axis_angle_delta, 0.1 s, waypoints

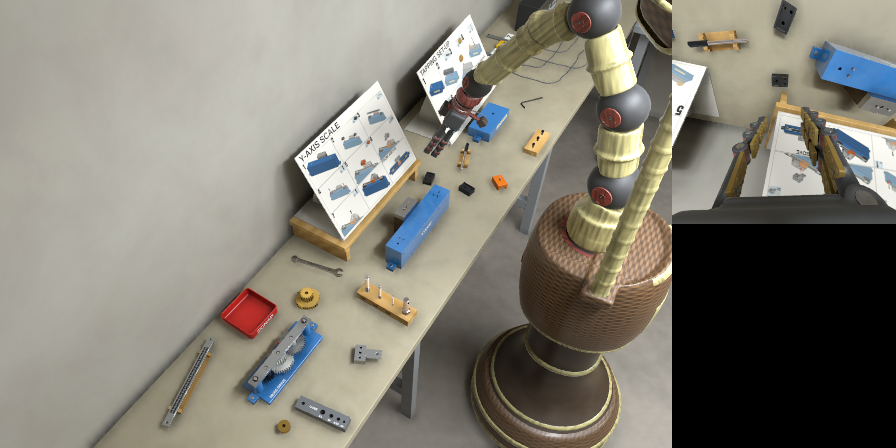R 571 -115 187, 40 4 -92, -21 98 -5, 55. Base. Camera 28 1258 1472, 38 -54 -75, -86 -51 -7

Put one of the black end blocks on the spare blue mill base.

position: 1.2 -1.4 -1.3; rotation: 0.47 -0.12 -0.87 5.2
